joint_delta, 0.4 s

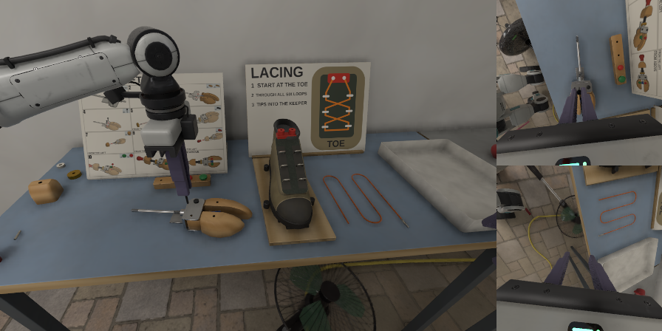R joints 145 78 -121 130 -86 93 -27, 387 -352 144, 32 -11 -94, 91 -22 34, 48. L joints 101 34 -86 87 98 -100 -32, 505 170 114, 1 0 -100, 100 7 1, 11. Torso joints 240. Base. Head 4 36. Camera 157 6 426, 81 6 -58, 8 -100 0

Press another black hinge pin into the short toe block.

R500500500501500500501500 L490501504530505502497489 B500500500
